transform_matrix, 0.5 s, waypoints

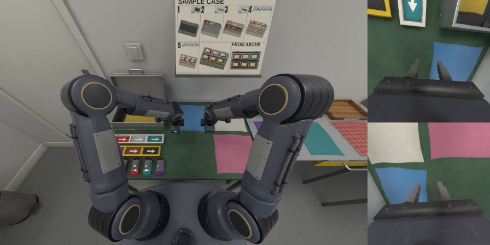R 481 -137 86, 26 0 -97, -97 0 -26, 44. L 482 44 87, 26 0 -97, 97 0 26, 45. Base. Head 0 52. Camera 47 0 705, 61 0 -79, 0 -100 0
right matrix: 0.000 -0.967 0.256 0.481 -1.000 -0.001 -0.002 -0.137 0.002 -0.256 -0.967 0.086; gripper: 0.044
left matrix: 0.003 0.966 0.257 0.482 1.000 -0.004 0.003 0.044 0.004 0.257 -0.966 0.087; gripper: 0.045
base: 0.000 0.000 0.000
head: 0.001 0.909

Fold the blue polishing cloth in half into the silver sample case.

right matrix: -0.046 -0.986 0.158 0.602 -0.999 0.045 -0.009 -0.139 0.002 -0.158 -0.987 0.032
left matrix: 0.047 0.986 0.162 0.610 0.999 -0.047 -0.005 0.043 0.002 0.162 -0.987 0.034
